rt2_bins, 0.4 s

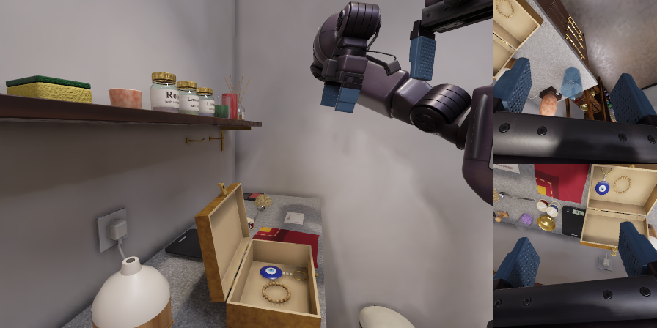R 362 -320 449, 1 -24 -97, 45 87 -21, 94. L 457 -41 470, 0 0 -100, 0 100 0, 94. Camera 829 89 390, -47 -87 -15, -88 47 1

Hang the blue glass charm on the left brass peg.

0 147 129 101 95 102 67 0 128 128 128 128 128 128 0
